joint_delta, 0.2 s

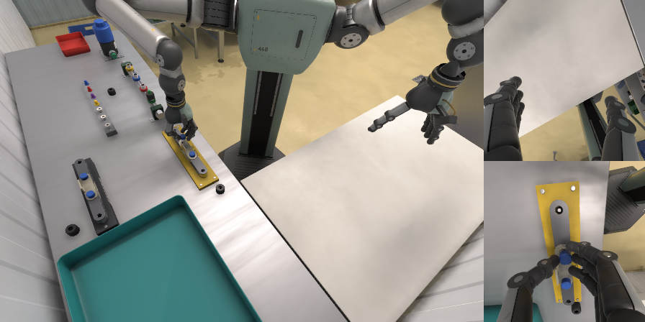R joints 121 66 -126 134 -76 4 25, 377 -316 85, -1 0 -100, -64 77 0, 17, tips 0 -16 144, 23 11 145, 0 19 147, -23 13 145. L joints -22 140 33 107 -75 43 -133, 477 336 315, 0 0 -100, 0 -100 0, 126, tips 0 76 145, 23 -74 147, 0 -74 147, -23 -74 147. Torso joints 678. Base. Camera 984 -79 765, -60 -1 -80, -9 99 6

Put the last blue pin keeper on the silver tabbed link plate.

R500500500500500500500485t500505498i500500500m500489496r500500500 B500500500
